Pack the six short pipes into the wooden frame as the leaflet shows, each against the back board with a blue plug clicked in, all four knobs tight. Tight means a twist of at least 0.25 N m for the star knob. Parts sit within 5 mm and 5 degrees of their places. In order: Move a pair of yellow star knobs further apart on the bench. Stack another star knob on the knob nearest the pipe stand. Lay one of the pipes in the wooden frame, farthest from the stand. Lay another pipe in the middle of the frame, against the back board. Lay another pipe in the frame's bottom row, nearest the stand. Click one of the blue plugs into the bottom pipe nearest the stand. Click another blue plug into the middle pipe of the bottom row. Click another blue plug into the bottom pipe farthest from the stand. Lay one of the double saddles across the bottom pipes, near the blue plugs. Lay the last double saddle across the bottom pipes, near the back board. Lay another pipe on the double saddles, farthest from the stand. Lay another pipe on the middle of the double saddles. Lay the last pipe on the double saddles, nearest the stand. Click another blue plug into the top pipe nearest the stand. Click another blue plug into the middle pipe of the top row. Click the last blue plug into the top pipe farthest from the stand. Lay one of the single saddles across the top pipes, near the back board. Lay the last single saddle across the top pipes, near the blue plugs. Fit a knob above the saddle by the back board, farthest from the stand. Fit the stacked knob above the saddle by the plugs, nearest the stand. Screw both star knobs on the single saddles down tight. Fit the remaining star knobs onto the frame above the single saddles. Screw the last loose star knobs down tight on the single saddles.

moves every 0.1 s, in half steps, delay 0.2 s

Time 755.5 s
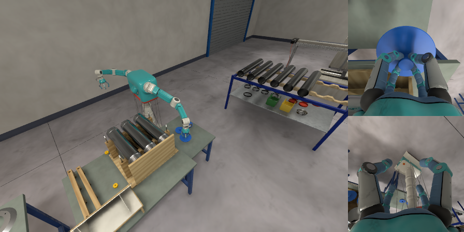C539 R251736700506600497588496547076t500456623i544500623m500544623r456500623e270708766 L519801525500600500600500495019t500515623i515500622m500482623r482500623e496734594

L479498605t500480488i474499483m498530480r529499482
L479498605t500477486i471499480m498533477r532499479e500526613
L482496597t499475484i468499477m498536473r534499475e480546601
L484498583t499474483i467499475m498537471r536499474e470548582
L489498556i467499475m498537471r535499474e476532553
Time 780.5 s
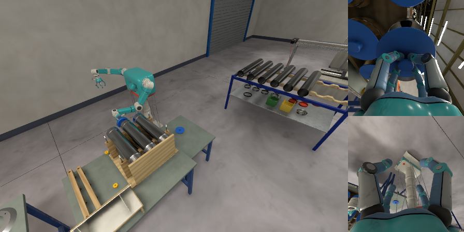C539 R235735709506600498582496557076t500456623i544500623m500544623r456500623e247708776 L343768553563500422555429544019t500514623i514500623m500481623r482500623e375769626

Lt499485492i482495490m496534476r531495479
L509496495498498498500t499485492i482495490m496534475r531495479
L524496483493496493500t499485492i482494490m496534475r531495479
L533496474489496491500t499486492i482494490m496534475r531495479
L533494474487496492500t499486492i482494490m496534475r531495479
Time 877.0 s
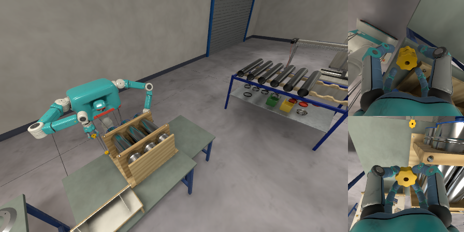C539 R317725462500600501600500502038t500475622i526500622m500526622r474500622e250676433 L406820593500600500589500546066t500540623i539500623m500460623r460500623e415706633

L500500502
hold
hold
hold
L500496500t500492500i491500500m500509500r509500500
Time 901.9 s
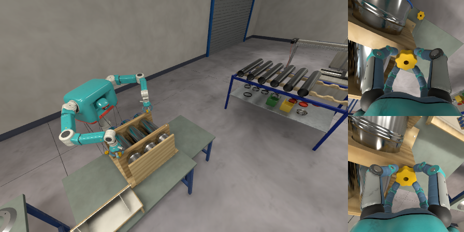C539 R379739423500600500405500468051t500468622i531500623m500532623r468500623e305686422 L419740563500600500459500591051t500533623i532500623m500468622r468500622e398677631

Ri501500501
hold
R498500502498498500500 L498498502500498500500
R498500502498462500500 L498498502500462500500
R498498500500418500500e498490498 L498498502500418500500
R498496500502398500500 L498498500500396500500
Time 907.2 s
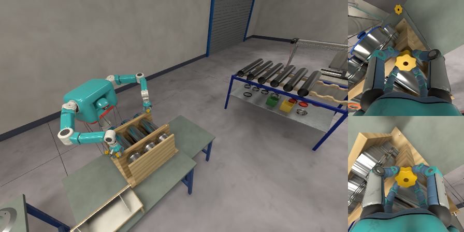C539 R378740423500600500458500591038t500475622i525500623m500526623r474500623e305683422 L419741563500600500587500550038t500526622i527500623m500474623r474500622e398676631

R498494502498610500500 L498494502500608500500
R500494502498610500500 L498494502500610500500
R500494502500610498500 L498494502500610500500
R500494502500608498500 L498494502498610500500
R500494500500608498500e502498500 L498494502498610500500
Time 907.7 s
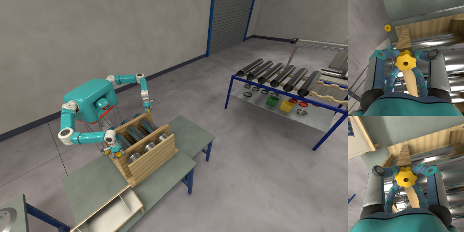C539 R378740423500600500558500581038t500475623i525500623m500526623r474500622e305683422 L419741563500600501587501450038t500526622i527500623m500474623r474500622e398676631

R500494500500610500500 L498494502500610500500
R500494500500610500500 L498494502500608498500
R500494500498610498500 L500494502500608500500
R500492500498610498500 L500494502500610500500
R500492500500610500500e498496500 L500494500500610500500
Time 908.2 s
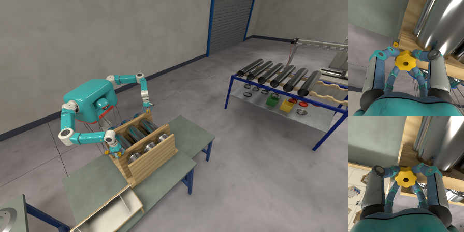C539 R378740423500600500600500491038t500475623i525500623m500526623r474500623e305684422 L419741563500600500501500400038t500526622i526500622m500474623r474500622e398677631

R500492500500610500500 L500494500500610500500
R500492500500610498500 L500494500498610500500
R500492500500610498500 L500494500498610500500
R500492500500608500500 L498494500500608500500
R500492500500608500500 L498494500500608498500
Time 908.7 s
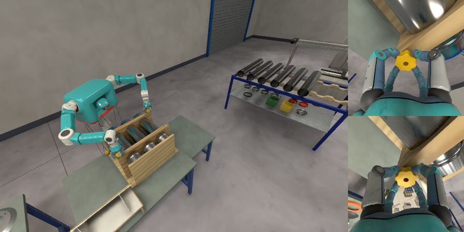C539 R378740423500600500542500409038t500475623i525500623m500526623r474500623e305685422 L419741563499600500414500450038t500526622i526500622m500474623r474500622e398677632

R498492500498610498500e498496498 L498494500500610500500
R498492500498610498500e498494498 L498492500500610500500
R498492500500610500500 L498492500500610500500
R498492500500610500500 L498492500500610500500e500490500
R498492500500610498500 L498492500500610500500
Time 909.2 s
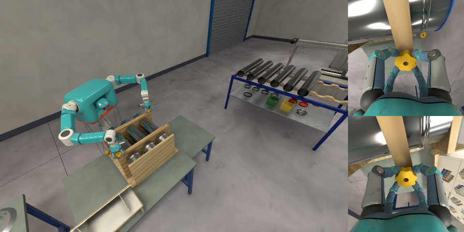C539 R378740423500600500443500418038t500475622i525500623m500526623r474500623e305685422 L419741563500600500413500549038t500526622i526500622m500474623r474500622e398677632

R498492500500592498500 L498492500500592500500
R498492500500550500500 L498492500500548500500
L498492500500514500500
hold
hold
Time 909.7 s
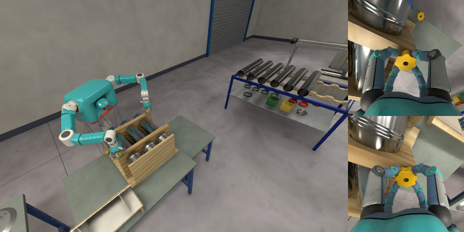C539 R378741423500600500405500468038t500475622i525500623m500526623r474500623e305687422 L419741563500600501459499591038t500526622i527500622m500474623r474500622e398676631

Rt500515493i477500489m500477489r523500489 Lt500485493i477500489m500523489r523500489
Rt500503499i496500499m500496499r504500499 L498494500t500497499i496500499m500504499r504500499
Rt500499500i501500500m500501500r499500500 Lt500501500i501500500m500499500r499500500
R498494500t500498500i502500500m500502500r498500500 Lt500502500i502500500m500498500r498500500
Rt500497500i503500500m500503500r497500500 Lt500503500i503500500m500497500r497500500
Rt500494500i507500500m500505500r495500500 Lt500505500i505500500m500494500r494500500
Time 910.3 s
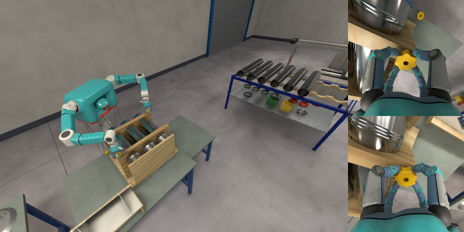C539 R379740423500600500405500468043t500473623i527500623m500529623r471500623e305686422 L419741563500600500459500591043t500529623i529500623m500472623r472500623e398676631

Rt500494500m500506500r494500500 Lt500505500i505500500m500494500r494500500
Rm500504500r496500500
Rt500498500
Rt500499500
hold
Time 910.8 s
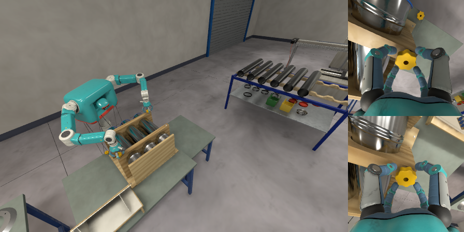C539 R379740423500600500405500468055t500466623i534500623m500535623r466500623e305686422 L419741563500600501459499591056t500535623i535500623m500466623r466500623e398676631

hold
R498498502500482500500 L498498500500484500500
R498498502500440500500 L498498500500440500500
R498498500500406500500 L498498502500404500500
R498498500500394500500e498488498 L498498502500392500500
R498496500500390500500 L498498502500392500500
R498494500500390500500 L498496500500392498500
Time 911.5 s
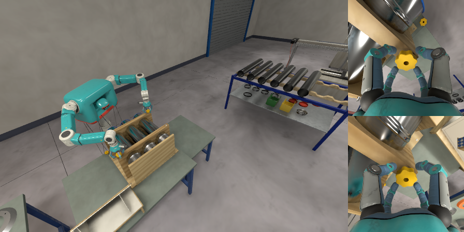C539 R379740423500600500441500419055t500466623i534500623m500535623r465500623e306685422 L419741563499600501414499551056t500535623i535500623m500465623r466500623e398677631

R498496500500392500500 L498496500500390498500
R498498500500392500500 L498496500500390500500
R498498500500390500500 L498498502500392500500
R498496500500390500500 L498498500500392500500
R498496500500390500500 L498496500500390500500
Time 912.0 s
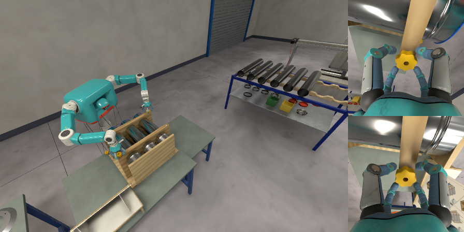C539 R379740423500600500541500409055t500466623i534500623m500535623r465500623e305685422 L419741563500600501413500451056t500535623i535500623m500465623r466500623e398677631

R498496500500390500500e502492500 L496496500500390500500
R498496502500392500500 L496498502500390500500
R498496502500392500500 L498498502500390498500
R496498500500390502500 L500496500500392498500
R498498500500390500500 L498496500500392500500e500496500
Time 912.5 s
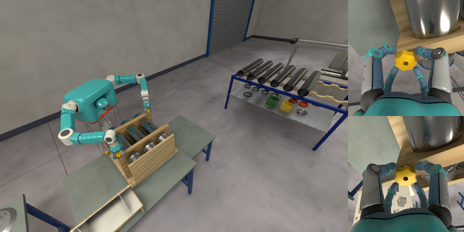C539 R379740423501600500599499489055t500466623i534500623m500535623r465500623e305684422 L419741563500600500499500400056t500535623i535500623m500465623r466500623e398677632

R498498502500392500500 L498498500500390500500
R498496500500392500500 L498496500500390500500
R498496500500390500500e502494500 L498496500500392500500
R498496500500390500500 L498498500500392500500
R498498500500390500500 L498498500500390500500
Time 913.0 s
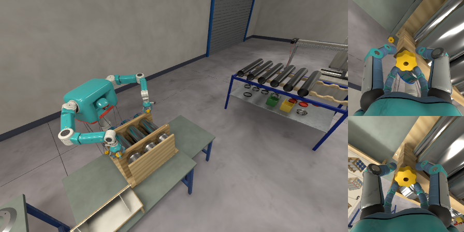C539 R379740423500600500559500581055t500466623i534500623m500535623r465500623e305683422 L419741563500600500586500448056t500535623i535500623m500465623r465500623e398677632

R498498502500390500500 L498496500500390500500
R498496502500392500500 L498496502500390500500
R498496500500392500500e502492500 L498498502500390500500
R498496500500390500500 L498496500500392500500e500496500
R498496500500390500500 L498496500500392500500
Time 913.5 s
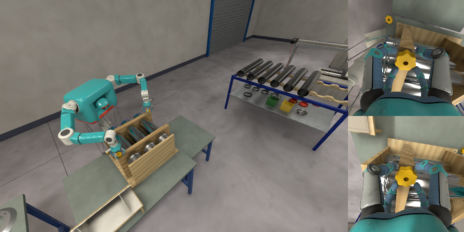C539 R379740423500600501470500595055t500466623i534500623m500535623r465500623e306682422 L419741563500600500592500539056t500535623i535500623m500465623r465500623e398677632

R498498500500392500500 L498496500500390500500
R498498500500392500500 L498498500500390500500
R498498502500408500500 L498498500500408500500
R496498502500450500500 L498498502500450500500
hold
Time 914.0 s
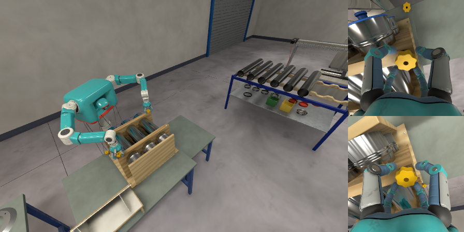C539 R379740423500600500401500517055t500466623i534500623m500535623r465500623e306682422 L419741563500600500508500600056t500535623i535500623m500465623r465500623e398677632

R498496500 L498496500
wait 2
Rt500502500i497500500m500497500r503500500 Lt500498500i498500500m500502500r502500500
Rt500510500i489500500m500489500r511500500 Lt500490500i489500500m500511500r511500500
Rt500511500i488500500m500488500r512500500 Lt500489500i488500500m500512500r512500500
Rt500502500i496500499m500497499r503500499 Lt500493500i493500500m500507500r507500500
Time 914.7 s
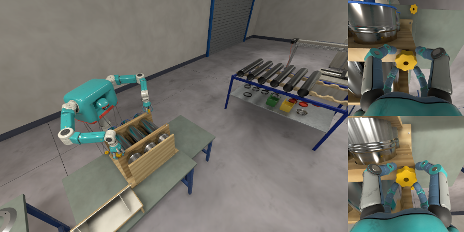C539 R378740423500600500401500511050t500469623i531500623m500532623r468500623e306682422 L419741563500600500501500600050t500532623i532500623m500468623r468500623e398677632

Rt500508496i485500494m500486494r514500494 Lt500492497i488500495m500512495r512500495
Rt500519491i472500485m500472485r527500485 Lt500482491i474500486m500526486r526500486
Rt500526486i463500477m500464478r536500478 Lt500474485i464500477m500535477r536500477
Ri465500478 Lt500475487i465500479m500534479r534500479
R498494500500502498500t500524487m500465479 L498496500500504500500t500476487i466500479
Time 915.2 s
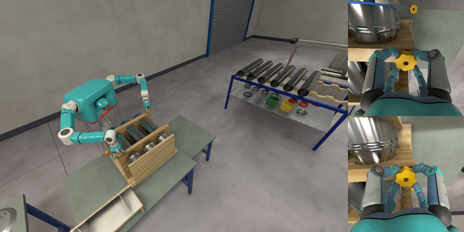C539 R378741423500600500401500511039t500474622i526500622m500526622r474500622e306682422 L419741563500600500501500600039t500526623i526500623m500474622r474500623e398677632

R498494500500536498500i465500479r534500480 L498494500500538500500
R498494500500580500500 L498494500500580500500
R498494500500604500500e500494500 L498494500500604500500
R498494500500608498500 L498494502500610500500
R498494500500610498500 L498494502500610500500
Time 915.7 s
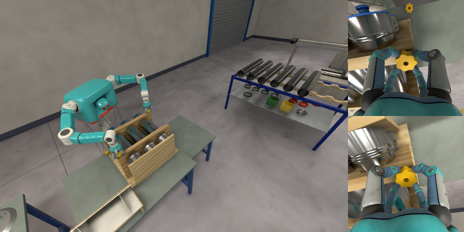C539 R378741423500600500413500549038t500475622i526500622m500526622r474500622e306682422 L419741563500600500541500591038t500526622i526500622m500474622r475500622e398677631

R498494500500610500500 L498494502500608500500e500492500
R498494502500610500500 L498494502498608500500
R498494502500610500500 L498494502498610500500
R498494502500608500500 L498494502500610498500
R498494502498608500500 L498494500500610498500
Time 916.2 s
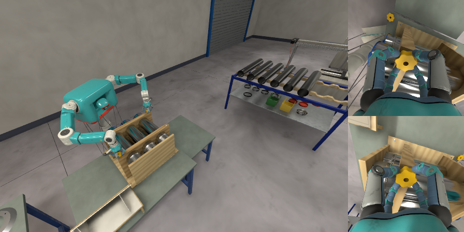C539 R378741423500600500509500600038t500475622i526500622m500526622r474500622e305683422 L419741563499600500600501500038t500526622i526500622m500474622r474500622e398677632

R498494502498610498500e502498500 L498494500500610500500
R500494500500610498500 L498494502500610500500
R500494500500610498500 L498494500500610500500
R500494500500610500500 L498494500500610500500
R500494500500610500500e500496500 L500494500498608500500
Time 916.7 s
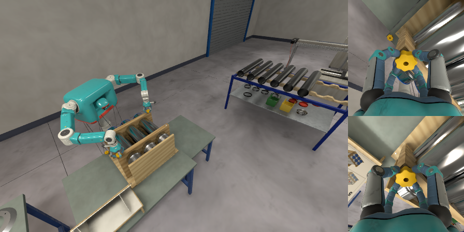C539 R378741423500600500586500552038t500475622i526500622m500526622r474500622e305684422 L419742563500600501559501419038t500526622i526500622m500474622r474500622e398677631

R500494500500610498500 L498494500498610500500
R500492500500608498500 L498494500500610500500
R500492500500610500500 L498494500500610500500
R500494500500610500500 L498494500500610500500
R500492500500610500500 L498494500500610500500
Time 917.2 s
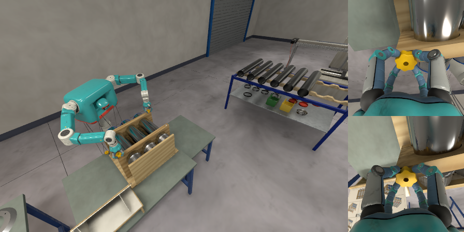C539 R378741423500600500588500452038t500474622i526500622m500526622r474500622e305684422 L419742563499600501460500408038t500526622i526500622m500474622r474500622e398677632

R500492500498610500500 L498494500500610500500
R500492500498610498500e500496500 L498494500498608500500e502492500
R498492500500610498500e498494498 L498494500498608500500
R498492500500608498500 L498494500500610500500
R498492500500608500500 L498492500500610500500
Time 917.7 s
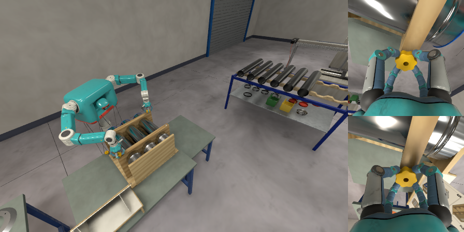C539 R378741423500600500502500400038t500475622i526500622m500526622r474500622e305685422 L419742563500600500401500488038t500526622i526500622m500474622r474500622e398676632

R498492500500610500500 L498492500500610500500
R498492500500610500500 L498492500500610500500
R498492500500606498500 L498492500500606500500
R498492500500572498500 L498492500500572500500
R498492500500528500500 L498492500500528500500
